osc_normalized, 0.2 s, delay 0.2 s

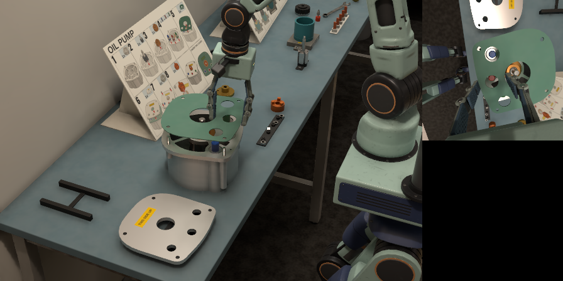R 415 20 186, 7 2 -100, 98 20 7, 69. Base. Camera -125 1283 1101, 34 -73 -59, -91 -42 -1

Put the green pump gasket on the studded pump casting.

[-0.003, 0.004, -0.016, 0.000, 0.000, 0.000, 0.06, 0.000, 0.000, 0.000]
